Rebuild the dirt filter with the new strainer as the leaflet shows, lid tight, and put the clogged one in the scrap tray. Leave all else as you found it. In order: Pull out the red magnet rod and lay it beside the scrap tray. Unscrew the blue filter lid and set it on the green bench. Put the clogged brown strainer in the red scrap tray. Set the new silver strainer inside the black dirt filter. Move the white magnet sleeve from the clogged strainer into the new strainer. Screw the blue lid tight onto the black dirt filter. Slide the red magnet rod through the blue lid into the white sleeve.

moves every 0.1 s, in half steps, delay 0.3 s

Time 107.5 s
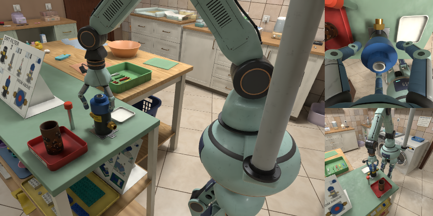C531 R448606425501600501592499539089t500448646i546526647m455526647e513486412

R486434500t500512500i490494500m510494500
R468446502t500512500i490494500m510494500
R434462504498498500500t500512500i490494500m510494500
R408480503t500512500i489494500m510494500
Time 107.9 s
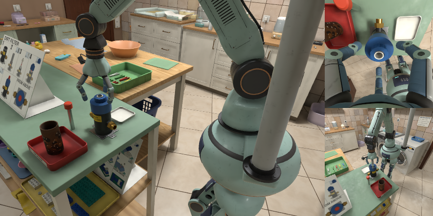C531 R447593425500600501592499539083t500451646i544525647m457525647e519481411

R396502504498496500500t500502500i496498499m504498499
R400520504t500512497i483491495m516491495
R418538504t500503499i495497498m504498499
R446546502500498502500t500514496i483490494m516491495
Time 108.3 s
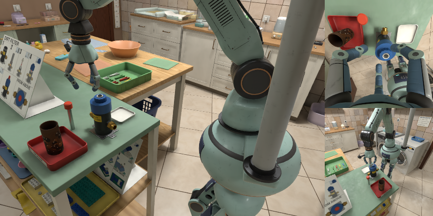C531 R429586425500600500591500541053t500467646i530517647m470517646e508490412

R472544501t500497501i503502502m497502502
R490532499t500506499i493496498m508496498
R500516498t500494503i508505504m493504504
R502506500m494503502
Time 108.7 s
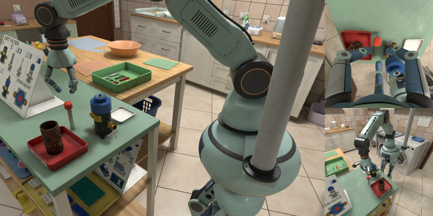C531 R416594426501600500591500542029t500476644i518511643m481511643e497503413

hold
hold
R500512502
R498528502
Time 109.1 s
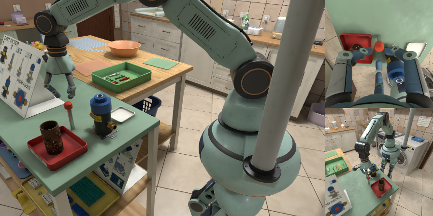C531 R415597426500600500591500542040t500471647i524514646m476514646e496504413

R498540500
R500544500
R500538500
R500526500
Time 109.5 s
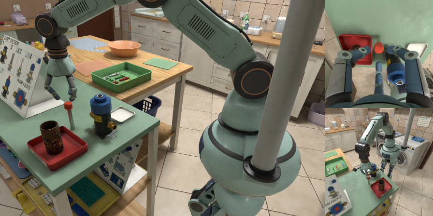C531 R415601426500600500591500542044t500470647i526515647m474515646e495506413

R500512500
hold
hold
Rt500507500i494496500m505497500
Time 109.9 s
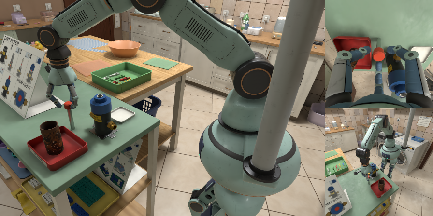C531 R415608426500600500591500542044t500470647i526515647m474515646e493508413

Rt500513500i489493500m510494500
Rt500513500i489493500
Rm510494500
Rt500503498i495497497m504498498
Rt500510494i487493492m512493493
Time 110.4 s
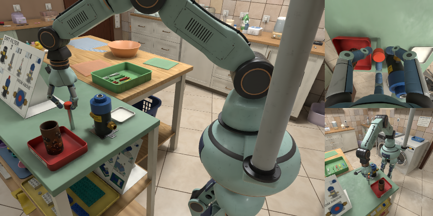C531 R415609426500600500591500542028t500479647i519511647m480512647e493508413

Rt500516491i479489487m519489488
Rt500518491i477488486m522488487
hold
hold
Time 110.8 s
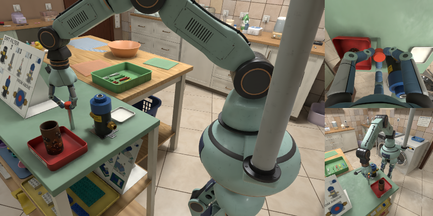C531 R415609426500600500591500542023t500482646i517510647m482510646e493508413

R500482500t500516492
R502460498
R507432489500496500500
R516412480500490500500
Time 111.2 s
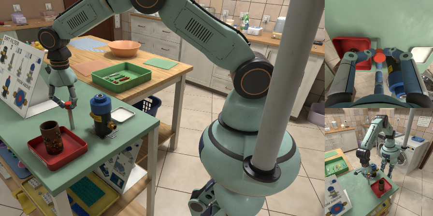C531 R415606426500600500591500542023t500482646i517510647m482511646e494508413

R526402469500486500500
R538398461500482498500
R550402464500480498500
R559406471500480498500
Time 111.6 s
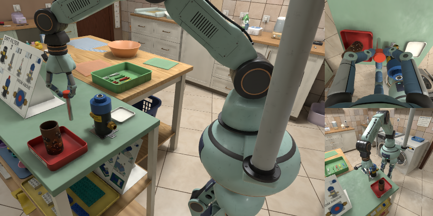C531 R420587421500600500587500549023t500482646i517510647m482511646e500498410

R569412488500482498500
R577420505500482498500
R576438527500484498500
R567462542500488498500
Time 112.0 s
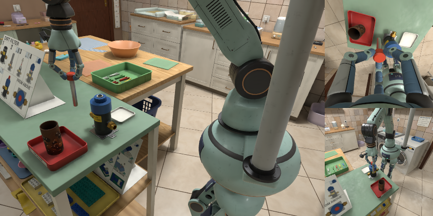C531 R431569416500600500580500560023t500482646i517510647m482511646e515484407

R547490541500492498500
R528512531500496498500
R512526517
R503528506
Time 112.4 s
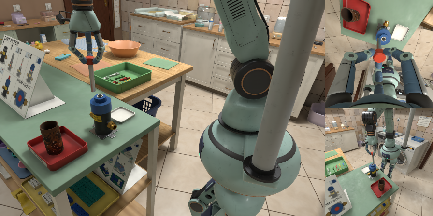C531 R446561424500600500573500568023t500482646i517510647m482511646e528475408

R500518500
hold
R500498500
hold
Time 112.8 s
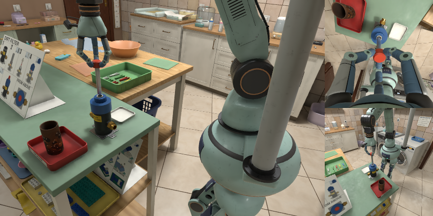C531 R447566425501600500573499568023t500482646i517510647m482511646e528476409

hold
R498502500
R498504502
R498506502500500498500
R500506500
R500506500
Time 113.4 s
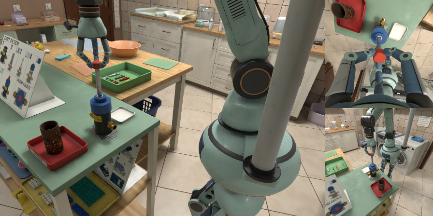C531 R447566425501600500573499568023t500482646i517510647m482511646e527476409

R500506500
R500508500
R500508500
hold
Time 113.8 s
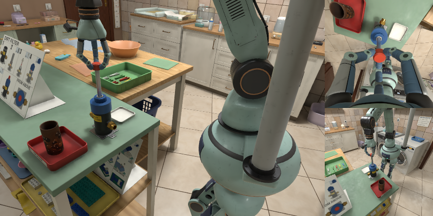C531 R447567425502600500573499568023t500482646i517510647m482511646e527476409

hold
hold
R500512500
R500528500
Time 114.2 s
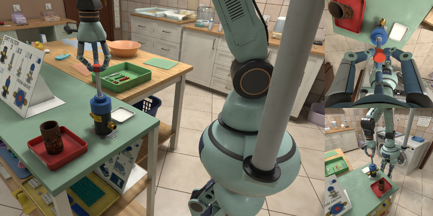C531 R447569425502600500573499568023t500482646i517510647m482511646e526477409

R500544500t500515493i477489487m522488487
R500552498
R502556498
R502558500
